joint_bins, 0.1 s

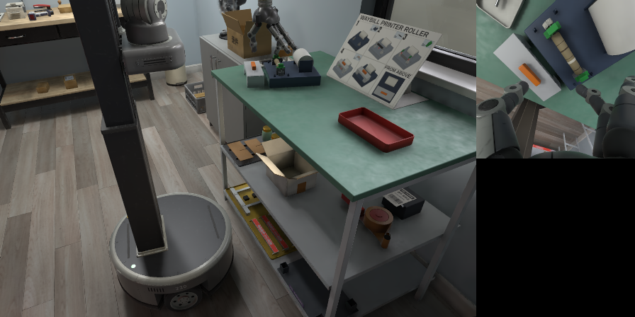R joints -51 37 -36 107 14 50 40, 554 191 1038, 3 -4 -100, 62 -78 5, 91, tips 0 -65 176, 30 123 158, 0 50 178, -30 124 157. Torso joints 895. Base. Camera 34 -1204 1478, 21 79 -57, 96 -28 -3

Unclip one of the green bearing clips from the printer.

129 130 125 126 131 130 136 122 128 130 128 128 128 128 128 125 128 128 128 128 128 128 128 128
